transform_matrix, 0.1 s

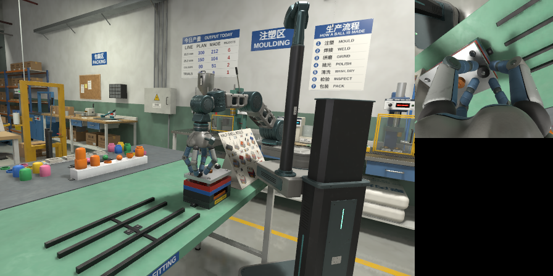R -28 539 946, 1 0 -100, 54 84 1, 39, tips 0 -29 157, 29 0 157, 0 29 157, -29 0 157. Base. Camera -894 746 1207, 95 -26 -15, -26 -97 5
matrix: -0.844 0.536 0.006 -0.028 0.536 0.844 0.003 0.539 -0.004 0.006 -1.000 0.946; gripper: 0.039; thumb: 0.000 -0.029 0.157; index: 0.029 0.000 0.157; middle: 0.000 0.029 0.157; ring: -0.029 0.000 0.157
base: 0.000 0.000 0.000

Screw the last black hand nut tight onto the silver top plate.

matrix: -0.854 0.521 0.006 -0.019 0.521 0.854 0.003 0.529 -0.004 0.006 -1.000 0.971; thumb: 0.000 -0.030 0.157; index: 0.029 0.000 0.158; ring: -0.030 0.000 0.158
